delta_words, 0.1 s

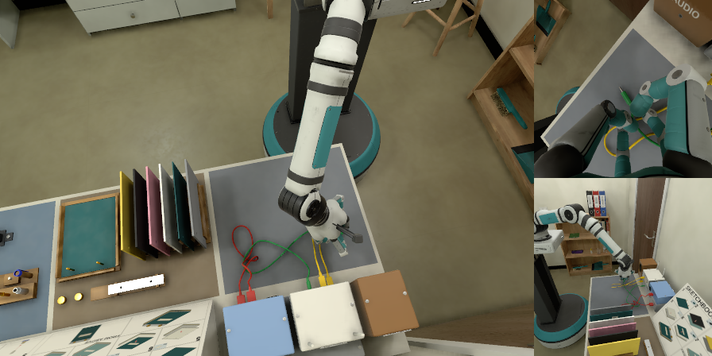R 159 875 233, 46 89 -2, -89 46 2, 31, tips 0 21 118, 26 -8 108, 14 20 147, -14 20 146, -26 -8 108. Base. Camera 927, -3 91 40, 100 4 0

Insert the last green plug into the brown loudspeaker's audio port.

R left 4 down 2 away 1 ccw 5 open 1t500500500i500500500m500500500r500500500l500500500 B500500500
